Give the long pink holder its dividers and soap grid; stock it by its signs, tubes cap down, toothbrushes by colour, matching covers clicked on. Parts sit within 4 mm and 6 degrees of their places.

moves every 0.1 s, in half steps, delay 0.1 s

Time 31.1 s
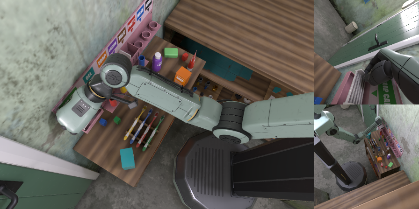C569 R445671296460590516443489419000t519549648i522566650m508554576r487551568e560640288

hold
R497514503503502501500
R496528506503504501500
R497528503
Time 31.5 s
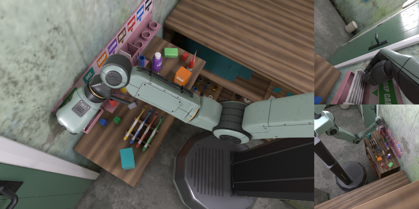C569 R444673297460590517442490419000t519549648i522566650m508554576r487551568e561640288

R500524500
R500520500
R500518500
hold
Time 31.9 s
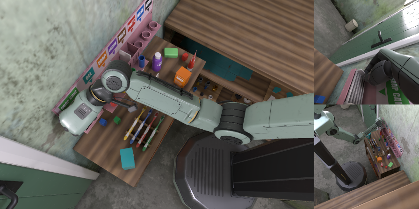C569 R444678297460590518441490420000t519549648i522566650m508554576r487551568e562640288

R502502499
hold
hold
Rt502514495i502486495
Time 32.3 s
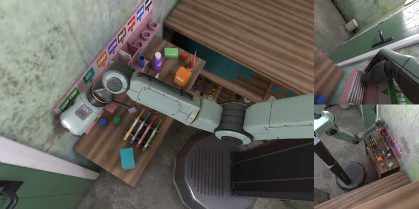C569 R444680297460590518441490420000t519549648i522566650m508554576r487551568e562641287

Rt501505499i501495499
Rt500499500i500501500
hold
Rt500500499
Rt500500499i500501500
